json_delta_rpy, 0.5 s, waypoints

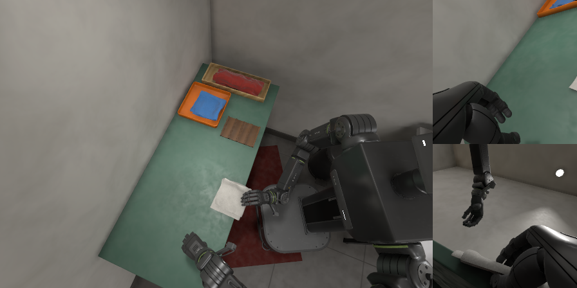R 397 -32 805, 98 10 -17, 17 2 99, 14, tips 13 25 105, 18 51 105, 3 51 105, -10 51 102, -23 54 92. L 592 107 947, 1 0 -100, -72 69 0, 22, tips 13 -22 104, 18 -56 105, 3 -57 105, -10 -57 103, -23 -58 92. Base. Camera 521 89 1783, -2 -39 -92, -100 6 -1

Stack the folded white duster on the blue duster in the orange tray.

{"right": {"position": {"x": -0.2, "y": -0.1, "z": 1.1}, "grip": 0.00, "thumb": {"thumb_x": 0.1, "thumb_y": 10.4, "thumb_z": 0.1}, "index": {"index_x": 0.1, "index_y": -10.4, "index_z": 0.2}, "middle": {"middle_x": 0.0, "middle_y": -9.7, "middle_z": 0.1}, "ring": {"ring_x": 0.0, "ring_y": -9.7, "ring_z": 0.1}, "little": {"little_x": 0.0, "little_y": -9.7, "little_z": 0.1}}, "left": {"position": {"x": -0.2, "y": -0.2, "z": 0.0}, "thumb": {"thumb_x": 0.0, "thumb_y": 0.3, "thumb_z": 0.1}, "index": {"index_x": -0.3, "index_y": -0.5, "index_z": 0.0}, "middle": {"middle_x": 0.0, "middle_y": 0.2, "middle_z": 0.0}, "ring": {"ring_x": 0.0, "ring_y": -0.1, "ring_z": 0.0}, "little": {"little_x": -0.8, "little_y": 0.0, "little_z": 0.7}}, "base": {"forward": 0.3, "left": 0.0, "turn_left": 0.0}}
